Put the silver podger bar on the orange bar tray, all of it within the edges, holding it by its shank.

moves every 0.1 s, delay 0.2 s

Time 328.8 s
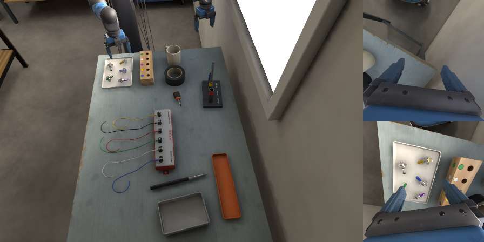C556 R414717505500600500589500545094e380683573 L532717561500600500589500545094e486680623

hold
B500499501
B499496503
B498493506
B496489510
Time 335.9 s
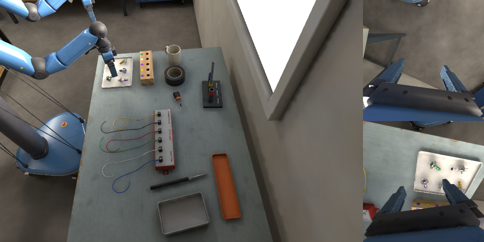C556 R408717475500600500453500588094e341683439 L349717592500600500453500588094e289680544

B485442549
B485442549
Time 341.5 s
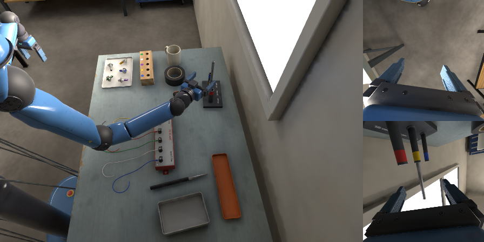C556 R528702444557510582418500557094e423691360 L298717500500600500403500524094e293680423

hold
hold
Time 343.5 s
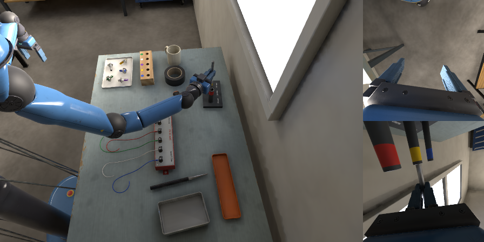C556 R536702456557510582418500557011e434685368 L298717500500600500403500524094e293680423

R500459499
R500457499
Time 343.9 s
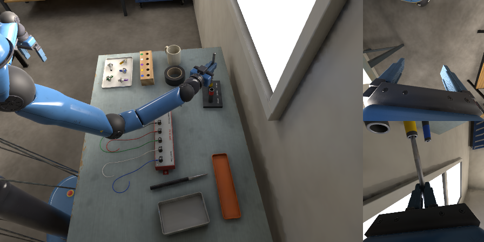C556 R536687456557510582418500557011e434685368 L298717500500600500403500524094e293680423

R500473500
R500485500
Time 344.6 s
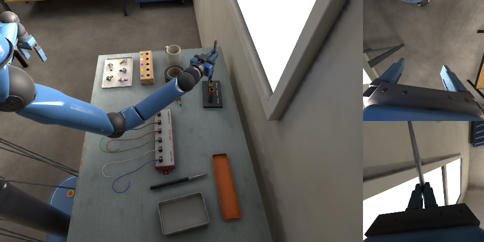C556 R536675456557510582418500557011e435684369 L298717500500600500403500524094e293680423

R503502461490496502500
R503504453488495503500
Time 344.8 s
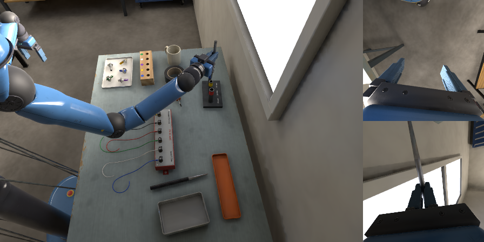C556 R536676451555515582417502556011e435685366 L298717500500600500403500524094e293680423

R503505449486495504500
R504507447485494504500
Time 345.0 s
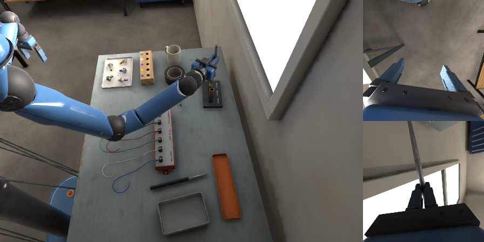C556 R537677444553521582416504553011e436685363 L298717500500600500403500524094e293680423

R504508447485494504500
R503509448485494504500
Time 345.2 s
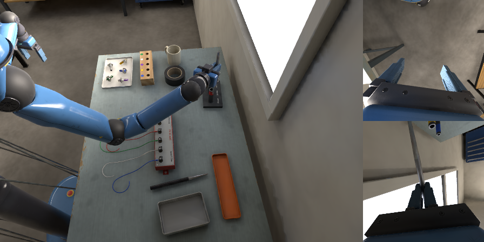C556 R538679429548534581413508548011e438685359 L298717500500600500403500524094e293680423

R503511447484494504500
R503513447483494504500
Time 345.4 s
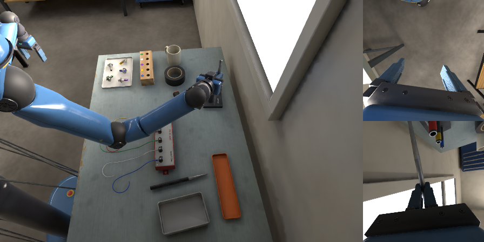C556 R539680421544542579411510544011e441684355 L298717500500600500403500524094e293680423

R504514447483494505500
R503515449483494505500
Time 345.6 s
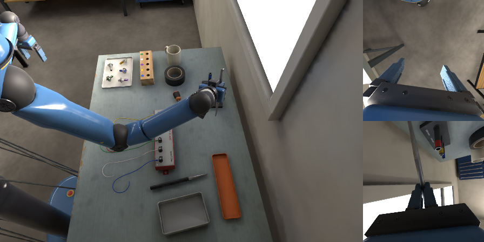C556 R540684406538555574408513537011e444682352 L298717500500600500403500524094e293680423

R503517450483494504500
R503518452483494504500
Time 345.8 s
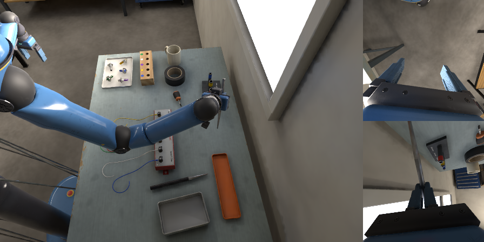C556 R541687395533566568406514531011e448680349 L298717500500600500403500524094e293680423

R502520454483494505500
R502521456483493505500
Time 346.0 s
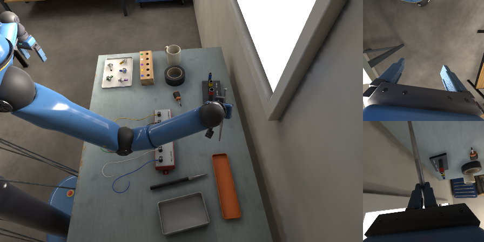C556 R541690387529572563405515527011e451678347 L298717500500600500403500524094e293680423

R502522457483493504500
R502524459483494504500
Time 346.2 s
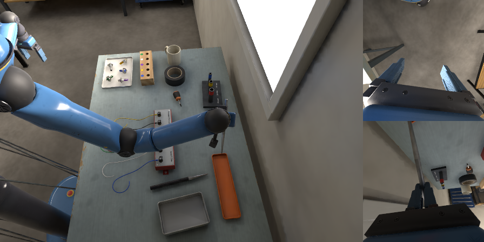C556 R542696375522583552403515518011e454675345 L298717500500600500403500524094e293680423

R501525462483495504500
R501527464483494504500
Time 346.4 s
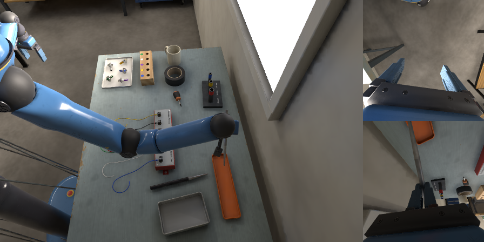C556 R543700368519588544402514513011e456673343 L298717500500600500403500524094e293680423

R501528467483494504500
R501531469483494504500
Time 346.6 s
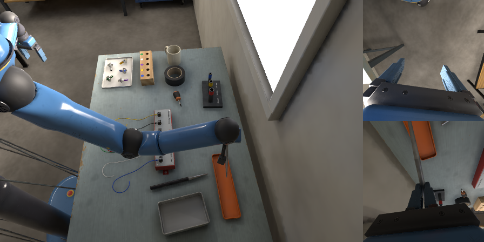C556 R543708358513594531401512506011e458671342 L298717500500600500403500524094e293680423

R501532472483494504500
R501533476484494504500
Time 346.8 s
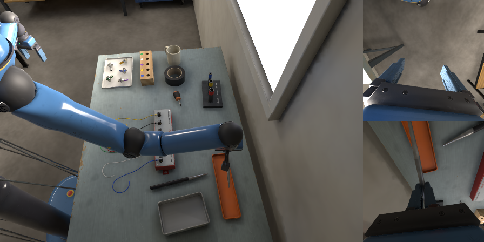C556 R543713352510597522400510501011e460670342 L298717500500600500403500524094e293680423

R501532482485495503500
R501529487487496502500
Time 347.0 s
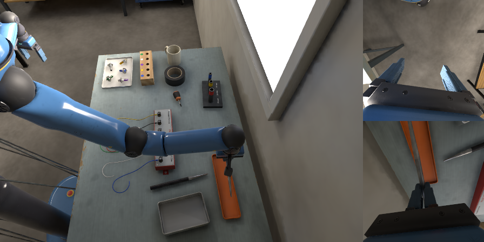C556 R544722345505600508400505494011e461668343 L298717500500600500403500524094e293680423

R500524492490497502500
R500518496493497501500
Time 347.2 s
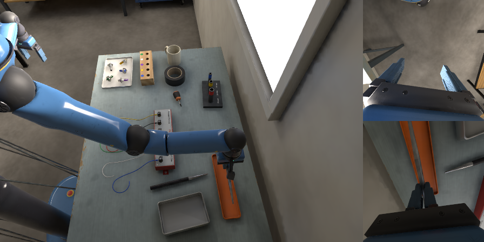C556 R544727343503600500400503491011e463667344 L298717500500600500403500524094e293680423

R500510499
R499503500499500500500
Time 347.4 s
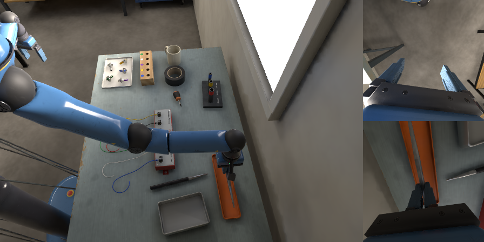C556 R544732341501600493401501489011e464666345 L298717500500600500403500524094e293680423

hold
hold
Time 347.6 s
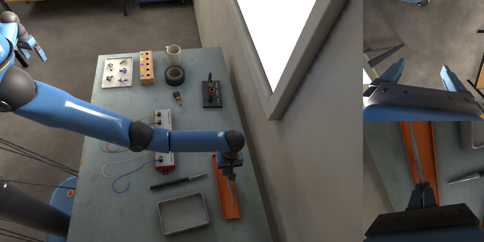C556 R544734341501600492401500488011e464666345 L298717500500600500403500524094e293680423

hold
hold
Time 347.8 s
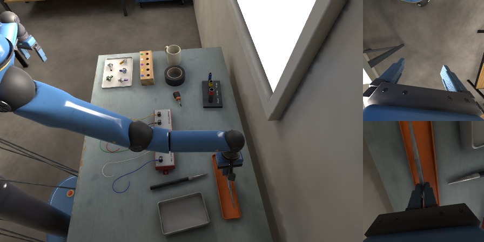C556 R544734341501600492401500488011e464666345 L298717500500600500403500524094e293680423

R498507499
R496515498499501500500
R496517498
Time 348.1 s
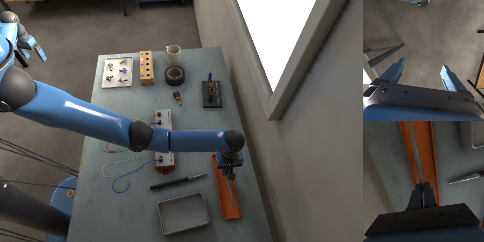C556 R544734341501600492401500488011e464666345 L298717500500600500403500524094e293680423

R497513500
R499509500
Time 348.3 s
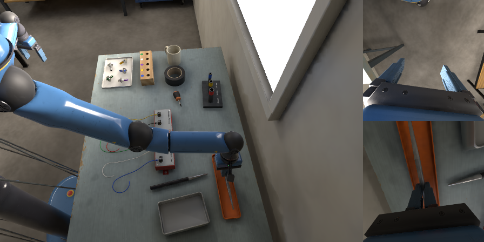C556 R543740340501600491401500489011e464666345 L298717500500600500403500524094e293680423

R499506500
R500502500
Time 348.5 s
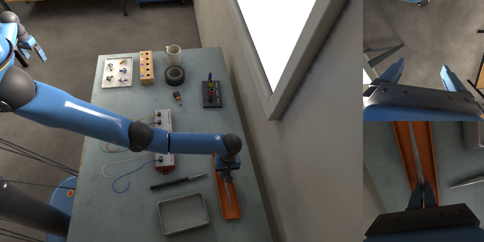C556 R542742340501600491401500489011e464666345 L298717500500600500403500524094e293680423

hold
hold
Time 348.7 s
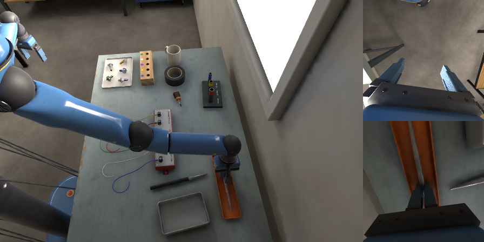C556 R542743340501600491401500489011e464665345 L298717500500600500403500524094e293680423

hold
hold
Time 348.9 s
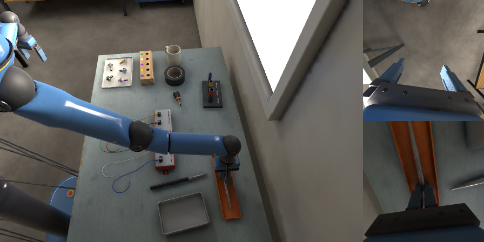C556 R542743340501600491401500489011e464665345 L298717500500600500403500524094e293680423

R499500499500500500512
hold
R500499500
hold
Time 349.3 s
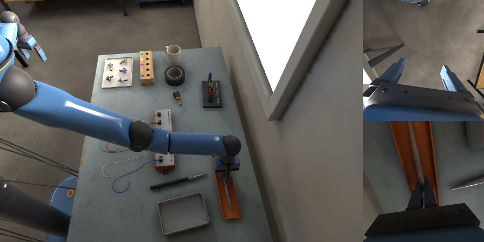C556 R542743340501600491401500489015e464665345 L298717500500600500403500524094e293680423

R500498500
R500490500
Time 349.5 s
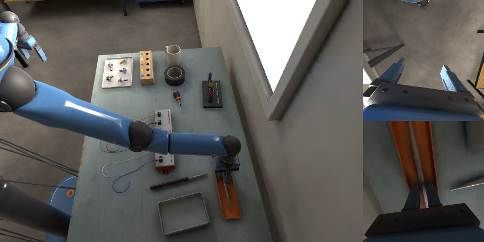C556 R542743340501600491401500489023e464665345 L298717500500600500403500524094e293680423

R500480500500500500540
R499470500500500501540
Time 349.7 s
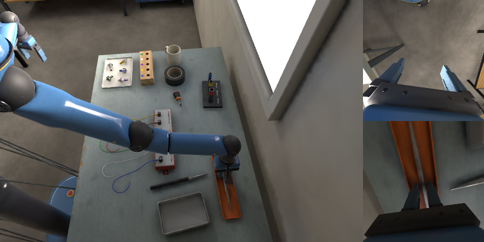C556 R542742340501600491401500489023e463666345 L298717500500600500403500524094e293680423

R499463500500500501540
R500463499500500500540
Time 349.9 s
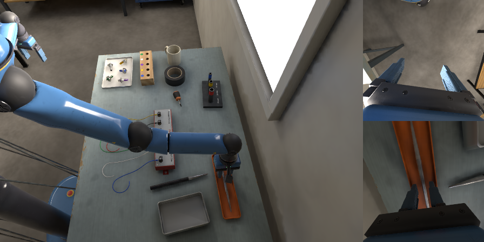C556 R542737340501600491401500489044e462667345 L298717500500600500403500524094e293680423

R500468499500500500528
R500475500
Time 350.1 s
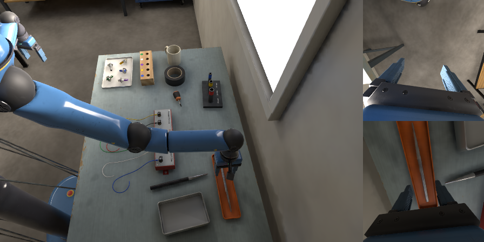C556 R542728340501600491401500489073e462668345 L298717500500600500403500524094e293680423

R500481500
R500490500
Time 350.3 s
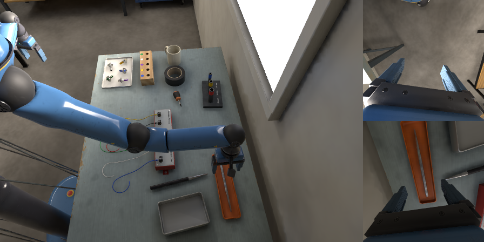C556 R542721340501600491401500489094e462668345 L298717500500600500403500524094e293680423

hold
hold
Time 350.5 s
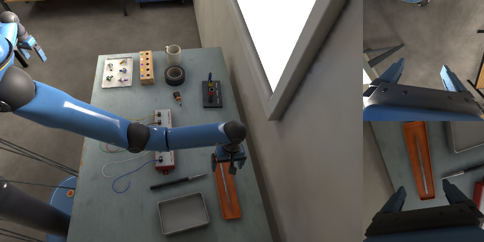C556 R542718340501600491401500489094e462667345 L298717500500600500403500524094e293680423

hold
hold
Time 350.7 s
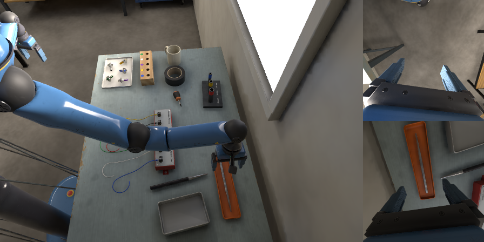C556 R542718340501600491401500489094e462667345 L298717500500600500403500524094e293680423

hold
hold
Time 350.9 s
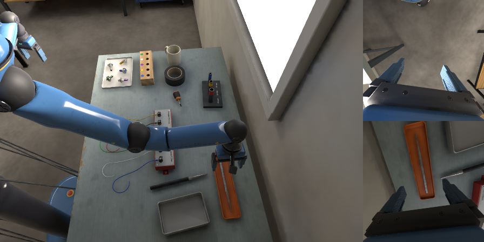C556 R542718340501600491401500489094e462667345 L298717500500600500403500524094e293680423

R500499500
hold
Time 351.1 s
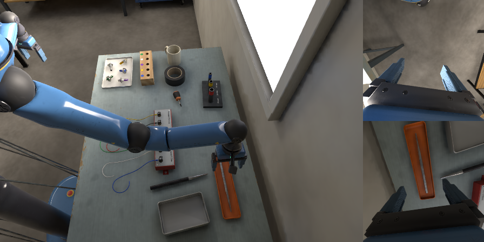C556 R542718340501600491401500489094e462667345 L298717500500600500403500524094e293680423

hold
hold
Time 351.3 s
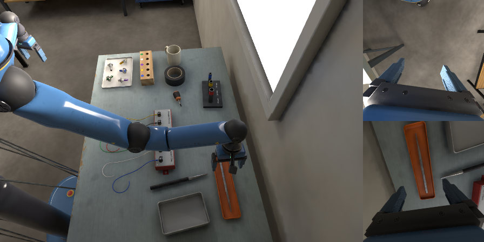C556 R542718340501600491401500489094e462667345 L298717500500600500403500524094e293680423

done
